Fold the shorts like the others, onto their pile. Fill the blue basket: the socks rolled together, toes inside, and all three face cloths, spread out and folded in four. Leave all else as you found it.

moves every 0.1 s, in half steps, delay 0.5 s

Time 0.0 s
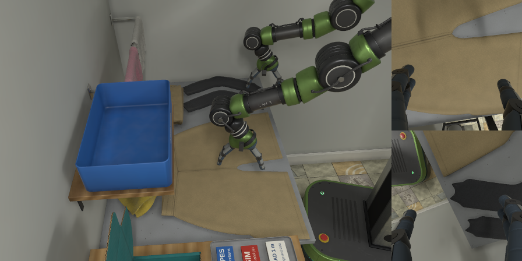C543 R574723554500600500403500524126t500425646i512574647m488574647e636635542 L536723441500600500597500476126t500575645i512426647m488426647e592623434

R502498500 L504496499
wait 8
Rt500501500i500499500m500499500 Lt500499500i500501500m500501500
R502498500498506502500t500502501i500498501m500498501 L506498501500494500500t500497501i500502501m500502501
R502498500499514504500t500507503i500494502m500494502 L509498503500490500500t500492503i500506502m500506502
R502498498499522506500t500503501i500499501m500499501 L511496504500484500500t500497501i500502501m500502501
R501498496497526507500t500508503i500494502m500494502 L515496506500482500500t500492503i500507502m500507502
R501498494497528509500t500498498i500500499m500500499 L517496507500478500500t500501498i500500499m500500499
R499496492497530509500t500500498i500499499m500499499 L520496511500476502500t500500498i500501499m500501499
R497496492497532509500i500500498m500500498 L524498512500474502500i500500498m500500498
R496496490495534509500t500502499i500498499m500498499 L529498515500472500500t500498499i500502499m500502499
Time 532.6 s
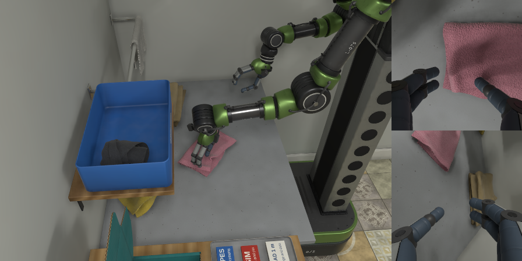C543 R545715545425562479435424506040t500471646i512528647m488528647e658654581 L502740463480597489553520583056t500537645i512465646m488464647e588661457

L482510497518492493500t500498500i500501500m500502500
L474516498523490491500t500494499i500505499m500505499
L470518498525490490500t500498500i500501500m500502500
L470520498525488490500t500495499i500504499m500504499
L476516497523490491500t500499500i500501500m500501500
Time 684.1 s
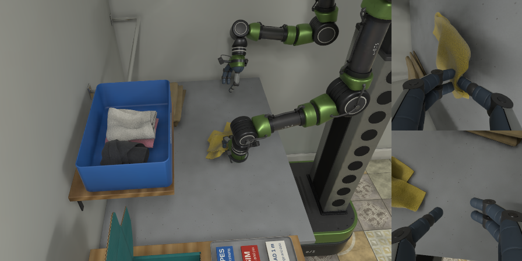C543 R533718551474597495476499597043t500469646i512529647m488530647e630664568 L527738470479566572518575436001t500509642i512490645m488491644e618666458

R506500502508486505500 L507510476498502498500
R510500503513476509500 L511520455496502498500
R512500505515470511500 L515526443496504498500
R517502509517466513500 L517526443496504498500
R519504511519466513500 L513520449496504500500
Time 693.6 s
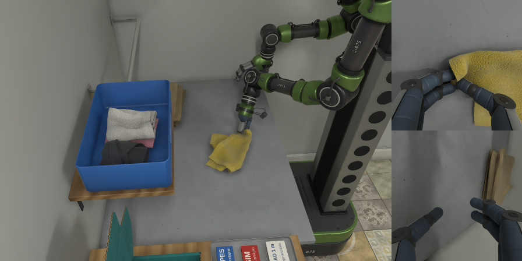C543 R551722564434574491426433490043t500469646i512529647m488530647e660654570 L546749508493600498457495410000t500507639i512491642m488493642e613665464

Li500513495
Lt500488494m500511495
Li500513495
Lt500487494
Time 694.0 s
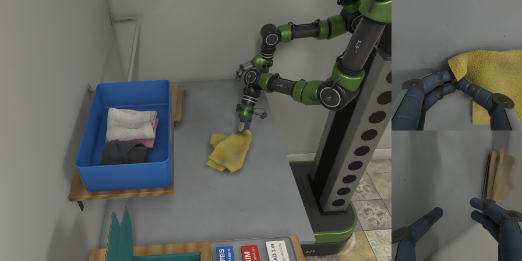C543 R551722564434574491426433490043t500469646i512529647m488530647e660654570 L546749507493600497457494410000t500507640i512491643m488493643e612665465

hold
hold
Li500514494
Lm500511495
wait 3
L500490494504496498500
L499478488510492493500
L497456480515488489500
L494438474519486487500m500511495
L492426470521484485500t500486493
L492424468521480485500
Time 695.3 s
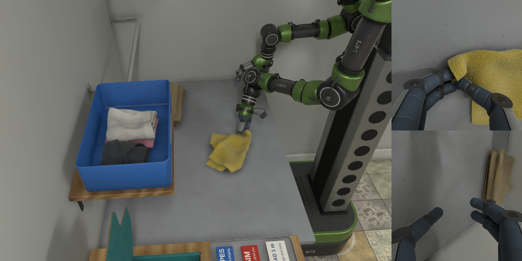C543 R551722564434574491426433490043t500469646i512529647m488530647e660654570 L545748507493600497457494410000t500507641i512492644m488493643e612665465

L492428468523476489500m500512495
L492434470526472494500
L490440471526468498500i500515494
L488444471528464500500
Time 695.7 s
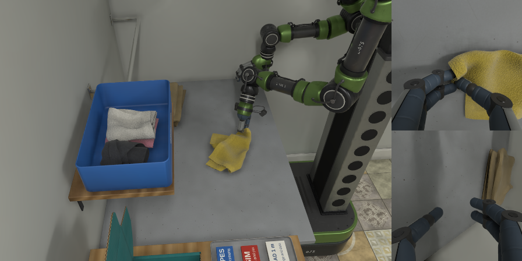C543 R551722564434574491426433490043t500469646i512529647m488530647e660654570 L545740503500600506464506407000t500507641i512492645m488494644e615666461

L486448471528462500500
L484450471528462500500i500515493
L486456475524468501500t500485493m500512494
L489464481520474501500
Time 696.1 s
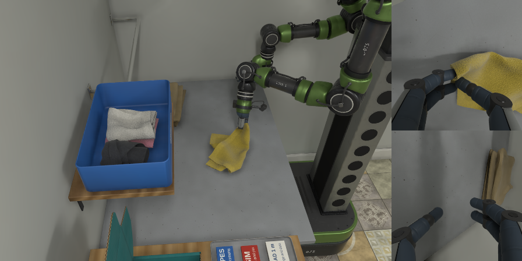C543 R551722564434574491426433490043t500469646i512529647m488530647e660654570 L543729499502598520478520405000t500506641i512492645m488494644e618666458

L489470485518478501500
L489472487516480501500
L489472487514480501500m500513494
L491472489514480501500
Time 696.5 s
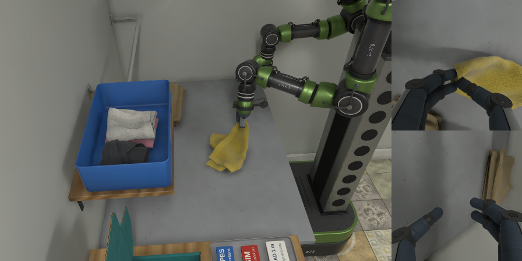C543 R551722564434574491426433490043t500469646i512529647m488530647e660654570 L541721495496594535498535406000t500506641i512492645m488494644e622666457

L491472489516480501500
L489472489516480499500
L489470491516480499500
L488468493516480499500
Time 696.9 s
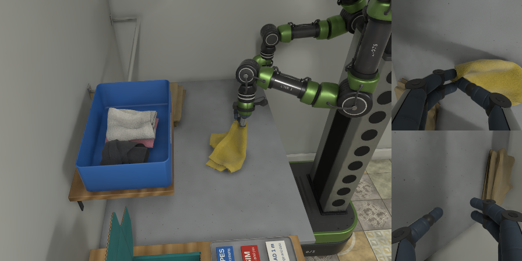C543 R551722564434574491426433490043t500469646i512529647m488530647e660654570 L539716493491590543509544411000t500506641i512492645m488494644e623666456

L488468495516480501500
L488466495514480501500t500485492
L486462495514478505500i500516493
L484458495512476507500
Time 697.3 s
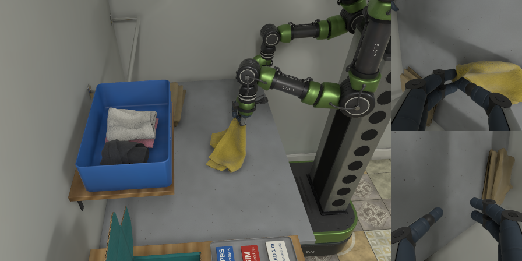C543 R551722564434574491426433490043t500469646i512529647m488530647e660654570 L537711491486586550518551416000t500506641i512492645m488495644e624666457

L484456495513476509500
L482454497513476511500
L480450497513474511500
L476446497513474513500
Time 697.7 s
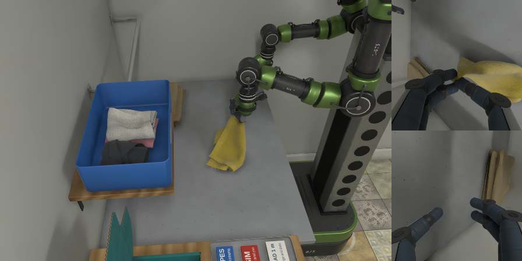C543 R551722564434574491426433490043t500469646i512529647m488530647e660654570 L534706490479581555527558423000t500505641i512492645m488498643e624666457

L474444496513474513500
L474442496515474513500
L472440498515472513500
L470438498515472513500
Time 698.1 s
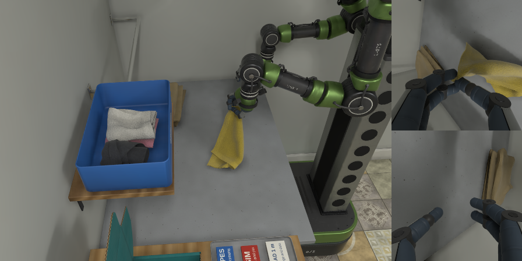C543 R551722564434574491426433490043t500469646i512529647m488530647e660654570 L531698490467576556534565432000t500506641i512492645m488498643e626665457

L470436498513472513500
L470436498513472513500
L470438498513474513500
L470440498515474513500
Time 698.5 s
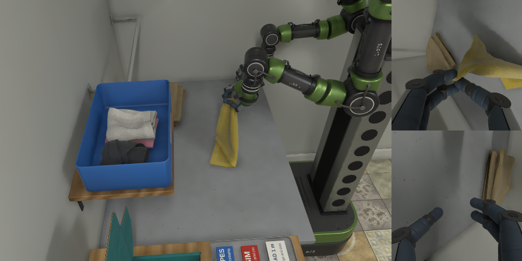C543 R551722564434574491426433490043t500469646i512529647m488530647e660654570 L526689489454569556538572443000t500505641i512492645m488499643e626665457

L470442498513474513500m500508496
L470442498513474513500
L474448500513476511500
L476452499513478511500
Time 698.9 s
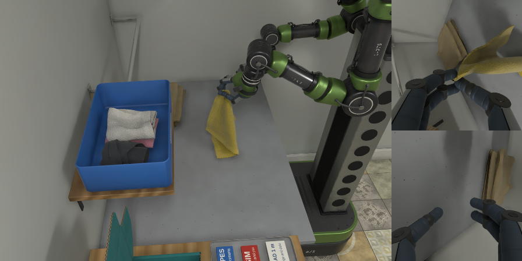C543 R551722564434574491426433490043t500469646i512529647m488530647e660654570 L521679489441561552541579454000t500505641i512492645m488499642e625665457

L480456501513478511500
L480458499511478511500
L482460501513474511500
L484466499513474511500
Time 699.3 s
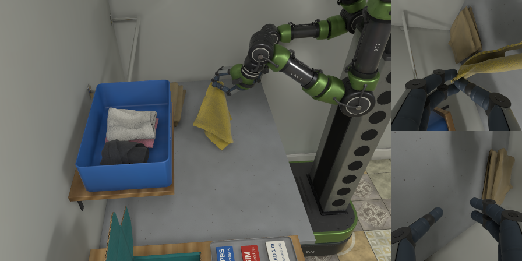C543 R551722564434574491426433490043t500469646i512529647m488530647e660654570 L515670488429553547541585466000t500505641i512492645m488499643e623666457

L490476501511480509500
hold
hold
hold
